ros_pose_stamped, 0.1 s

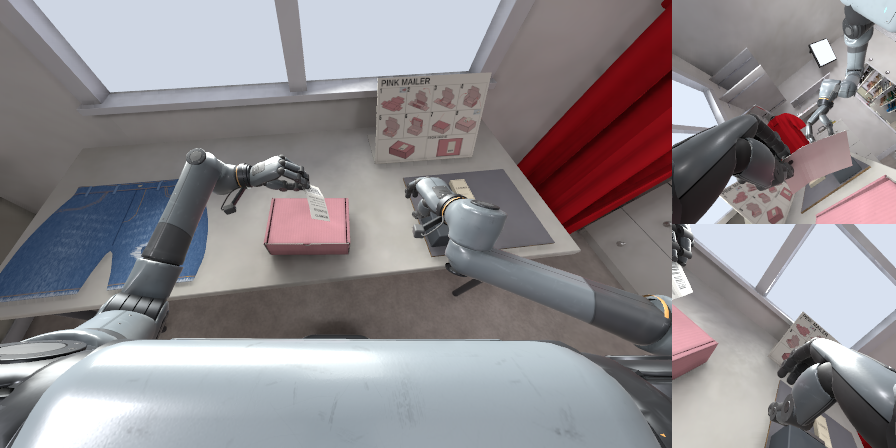R 479 -208 186, 30 3 -95, 94 12 31, 37, tips 17 21 123, 26 74 125, 6 75 125, -15 74 121. L 525 89 207, 6 -82 -57, -5 57 -82, 0, tips 17 -41 123, 24 -56 124, 6 -52 124, -14 -43 56. Base. Camera 118 0 669, 52 0 -85, 0 -100 0
right_pose: {position: {x: 0.4792, y: -0.2085, z: 0.1856}, orientation: {x: 0.654, y: 0.740, z: 0.115, w: 0.104}}
right_gripper: {position: 0.0371}
right_thumb: {thumb_x: 0.0168, thumb_y: 0.0213, thumb_z: 0.1234}
right_index: {index_x: 0.0260, index_y: 0.0745, index_z: 0.1247}
right_middle: {middle_x: 0.0056, middle_y: 0.0752, middle_z: 0.1247}
right_ring: {ring_x: -0.0150, ring_y: 0.0743, ring_z: 0.1211}
left_pose: {position: {x: 0.5251, y: 0.0894, z: 0.2075}, orientation: {x: -0.034, y: 0.886, z: -0.462, w: 0.015}}
left_gripper: {position: 0.0000}
left_thumb: {thumb_x: 0.0169, thumb_y: -0.0413, thumb_z: 0.1232}
left_index: {index_x: 0.0243, index_y: -0.0555, index_z: 0.1242}
left_middle: {middle_x: 0.0056, middle_y: -0.0519, middle_z: 0.1244}
left_ring: {ring_x: -0.0136, ring_y: -0.0430, ring_z: 0.0562}
base: {forward: 0.0000, left: 0.0000, turn_left: 0.000}

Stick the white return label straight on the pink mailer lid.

right_pose: {position: {x: 0.4791, y: -0.1926, z: 0.1814}, orientation: {x: 0.662, y: 0.735, z: 0.108, w: 0.099}}
right_gripper: {position: 0.0276}
right_thumb: {thumb_x: 0.0168, thumb_y: 0.0243, thumb_z: 0.1234}
right_index: {index_x: 0.0260, index_y: 0.0705, index_z: 0.1247}
right_middle: {middle_x: 0.0056, middle_y: 0.0712, middle_z: 0.1247}
right_ring: {ring_x: -0.0150, ring_y: 0.0703, ring_z: 0.1211}
left_pose: {position: {x: 0.5221, y: 0.1004, z: 0.1793}, orientation: {x: -0.032, y: 0.886, z: -0.462, w: 0.012}}
left_thumb: {thumb_x: 0.0179, thumb_y: -0.0519, thumb_z: 0.1190}
left_index: {index_x: 0.0243, index_y: -0.0494, index_z: 0.1222}
left_middle: {middle_x: 0.0056, middle_y: -0.0457, middle_z: 0.1214}
left_ring: {ring_x: -0.0135, ring_y: -0.0430, ring_z: 0.0561}
